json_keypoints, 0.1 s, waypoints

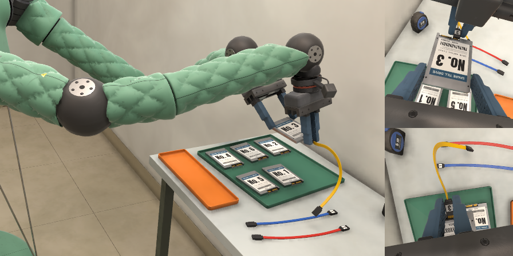R 1071 -24 186, 27 -5 -96, -62 -78 -14, 13. L 992 44 191, 66 -42 -63, -62 -77 -14, 69. Camera 1023 -1119 671, -20 88 -42, 96 26 10
{"right": {"points": [1038.2, -18.4, 301.6, 1081.2, -11.4, 188.5, 1060.7, -37.1, 184.0]}, "left": {"points": [913.2, 93.6, 265.9, 964.8, 9.2, 184.6, 1019.9, 78.1, 196.8]}}

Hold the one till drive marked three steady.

{"right": {"points": [1041.0, -18.0, 302.8, 1080.2, -16.3, 189.0, 1068.0, -31.9, 186.3]}, "left": {"points": [917.4, 90.2, 263.6, 973.4, 9.0, 184.7, 1021.9, 70.4, 195.6]}}
